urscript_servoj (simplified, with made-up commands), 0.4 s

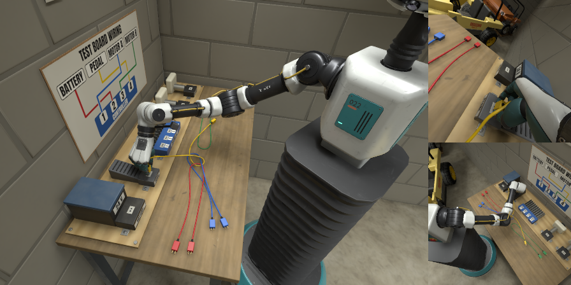R joints 20 45 78 68 -77 -47, 483 -463 72, -2 -1 -100, 78 62 -2, 5, tips 14 33 124, 16 60 125, 6 45 62, -10 43 56, -22 42 51. Torso joints 427. Base. Camera 700 128 782, -50 -54 -68, -77 64 6
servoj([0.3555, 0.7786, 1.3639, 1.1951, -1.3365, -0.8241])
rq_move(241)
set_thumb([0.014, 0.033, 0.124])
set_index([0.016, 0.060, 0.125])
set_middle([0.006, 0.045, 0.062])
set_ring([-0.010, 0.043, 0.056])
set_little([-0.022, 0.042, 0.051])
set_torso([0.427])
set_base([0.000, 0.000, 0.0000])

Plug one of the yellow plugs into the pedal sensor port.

servoj([0.3559, 0.7725, 1.3534, 1.1913, -1.3319, -0.8337])
rq_move(255)
set_thumb([0.020, 0.072, 0.104])
set_index([0.023, 0.023, 0.103])
set_middle([0.006, 0.045, 0.063])
set_little([-0.021, 0.042, 0.051])
set_base([0.000, 0.000, -0.0004])
